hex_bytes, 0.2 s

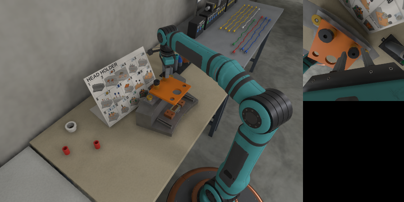R 80 723 913, 0 100 0, -23 0 97, 44. Base. Camera 949, 0 72 70, 100 -1 0

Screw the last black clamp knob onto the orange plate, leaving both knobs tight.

82D7D57458027FF6859A2800800800
